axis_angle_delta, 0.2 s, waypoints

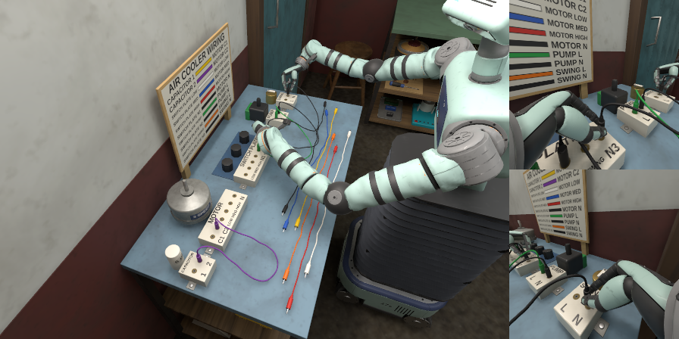R 652 -294 827, -19 70 -69, 96 28 1, 1, tips 14 30 105, 14 49 107, 6 38 53. L 650 -4 827, -10 -72 -68, -95 27 -14, 1, tips 13 -29 105, 13 -48 106, 6 -38 53. Base. Camera 355 848 1581, 26 -63 -74, -93 -36 -2

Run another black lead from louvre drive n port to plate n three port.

right position: 0.0 -0.1 -0.3; rotation: -0.48 0.82 0.32 0.1; gripper: 0.0; thumb: 0.1 1.5 -0.5; index: 0.2 -1.7 -0.6; middle: 0.0 0.0 0.0
left position: 0.1 -0.1 -0.2; gripper: 0.0; thumb: 0.1 -1.4 -0.5; index: 0.3 1.5 -0.6; middle: 0.0 0.0 0.0
